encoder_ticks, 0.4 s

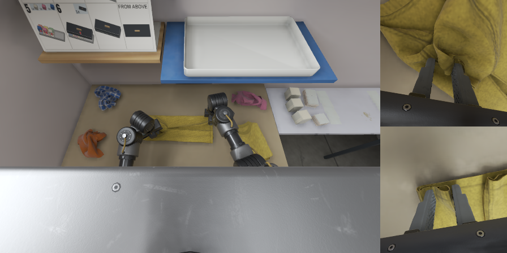R joints 16 -4 -21 83 8 -95 -74, 508 -117 784, 7 1 -100, -100 4 -7, 26. L joints -1 -2 -2 105 -34 -95 -115, 425 195 792, 17 0 -98, 49 -87 8, 26. Torso joints 845. Base. Head 0 64. Camera 113 0 1519, 44 0 -90, 0 -100 0
2228,2000,1811,2987,2140,969,1202,26,2037,2020,2030,3247,1664,964,737,26,845,0,0,2048,2049,2775

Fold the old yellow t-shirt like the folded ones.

2194,2012,1790,3038,2143,954,1218,26,2019,2010,2065,3270,1658,959,706,26,845,0,0,2048,2049,2775
